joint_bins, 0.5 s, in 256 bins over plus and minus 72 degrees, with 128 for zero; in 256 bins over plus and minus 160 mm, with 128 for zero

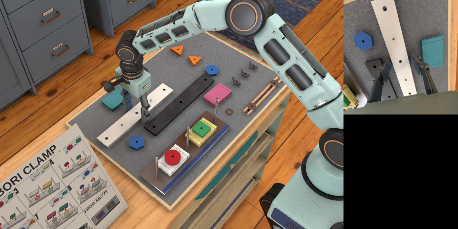R joints 6 57 27 76 -28 54 -63, 624 102 35, 0 0 -100, 100 0 0, 64. Torso joints 310. Base. Camera -1 648 1064, 40 -47 -79, -75 -66 0

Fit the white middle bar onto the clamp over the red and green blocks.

128 128 128 128 128 128 128 43 128 128 128 128
